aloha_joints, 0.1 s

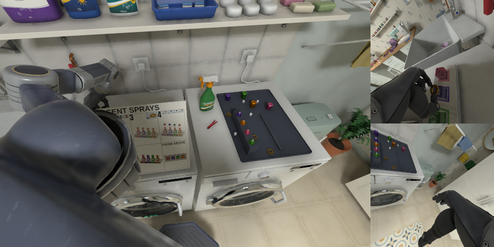R joints 96 49 -58 131 62 -101 11, 344 -341 255, 0 0 -100, 100 0 0, 96, tips 15 -12 123, 21 106 124, 4 106 125, -13 107 122, -28 104 102. L joints 83 86 -118 52 73 -87 128, 242 707 92, 0 0 -100, 89 -45 0, 11, tips 18 -29 107, 18 -64 108, 6 -45 65, -10 -42 57, -22 -41 52. Torso joints 672. Base. Head 39 52. Camera 90 48 676, 48 39 -79, 63 -78 0
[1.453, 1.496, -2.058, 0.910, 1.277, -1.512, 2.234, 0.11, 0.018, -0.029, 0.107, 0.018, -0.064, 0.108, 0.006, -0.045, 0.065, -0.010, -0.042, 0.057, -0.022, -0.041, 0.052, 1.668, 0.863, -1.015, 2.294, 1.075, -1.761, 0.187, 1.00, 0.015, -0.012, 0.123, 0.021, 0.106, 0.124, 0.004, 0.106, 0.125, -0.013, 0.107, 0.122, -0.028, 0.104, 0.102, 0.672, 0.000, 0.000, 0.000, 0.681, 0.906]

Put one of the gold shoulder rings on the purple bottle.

[1.458, 1.489, -2.060, 0.916, 1.271, -1.507, 2.241, 0.00, 0.018, -0.031, 0.105, 0.019, -0.060, 0.106, 0.006, -0.045, 0.064, -0.010, -0.043, 0.057, -0.021, -0.041, 0.052, 1.669, 0.863, -1.015, 2.294, 1.075, -1.761, 0.187, 1.00, 0.015, -0.012, 0.123, 0.021, 0.106, 0.124, 0.004, 0.106, 0.125, -0.013, 0.107, 0.122, -0.028, 0.104, 0.102, 0.672, 0.000, 0.000, 0.000, 0.681, 0.906]
